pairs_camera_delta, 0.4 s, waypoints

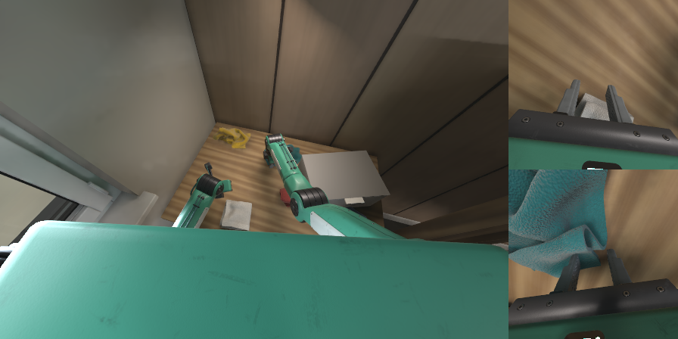R 93 -40 994, -1 44 90, 18 88 -43, 42. L -146 94 816, 7 17 98, 98 -19 -4, 40. Base. Head 3 58. Camera 1638, 0 -53 -85

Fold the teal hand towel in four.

R: position x=-3 y=+1 z=+1 rotation rx=-0.1 ry=+4.4 rz=+7.2 | L: position x=+0 y=+0 z=+0 | base forward=+0 left=+0 turn_left=+0.0 | head pan=-0.2 tilt=+0.0
